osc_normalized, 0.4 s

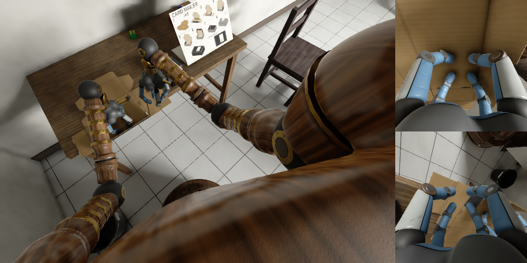R 667 -82 881, -13 17 -98, 9 98 16, 43, tips 0 -31 179, 31 0 179, 0 31 179, -31 -1 179. L 659 145 820, 0 0 -100, -59 -81 0, 54, tips 0 38 179, 36 0 178, 0 -36 178, -37 0 178. Base. Camera 90 -29 1632, 37 -20 -91, -47 -88 0

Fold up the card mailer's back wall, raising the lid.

[-0.020, 0.004, 0.077, -0.036, -0.018, -0.070, 0.56, 0.000, 0.000, 0.000, 0.000, 0.000, 0.000, 0.000, 0.000, 0.000, 0.000, 0.000, 0.000, 0.028, 0.051, 0.090, -0.002, -0.002, 0.014, 0.38, 0.000, 0.000, 0.000, 0.000, 0.000, 0.000, 0.001, -0.007, 0.000, 0.000, 0.000, 0.000, 0.000, 0.000, 0.000]
